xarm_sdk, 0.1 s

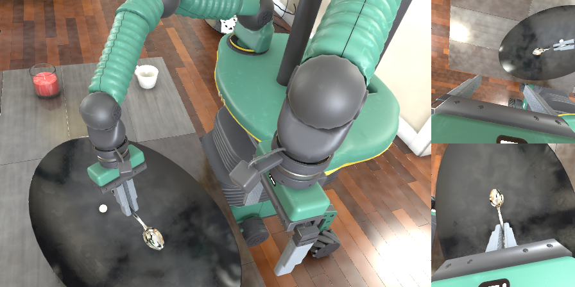R 483 186 97, -12 21 -97, 89 45 -2, 9. L 304 442 342, 0 0 -100, 0 -100 0, 110. Camera 516 661 797, -30 -64 -71, -94 31 12
right.set_servo_cartesian([483.1, 186.4, 97.4, -179.1, -13.8, 116.3])
right.set_gripper_position(67)
left.set_servo_cartesian([303.8, 441.5, 342.3, 180.0, 0.1, 0.0])
left.set_gripper_position(850)

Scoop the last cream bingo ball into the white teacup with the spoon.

right.set_servo_cartesian([488.4, 186.6, 99.0, -179.0, -13.8, 119.3])
right.set_gripper_position(6)
left.set_servo_cartesian([303.9, 441.6, 342.2, 180.0, 0.1, 0.0])
